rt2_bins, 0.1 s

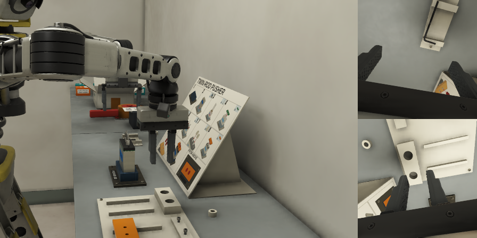R 404 -305 131, 0 1 -100, -100 -1 0, 30. L 383 256 142, 0 0 -100, 100 0 0, 110. Base. Camera 193 -1206 436, 26 94 -22, 97 -26 3

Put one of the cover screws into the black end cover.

0 132 111 120 128 128 128 186 128 128 128 128 128 128 1 128 128 128
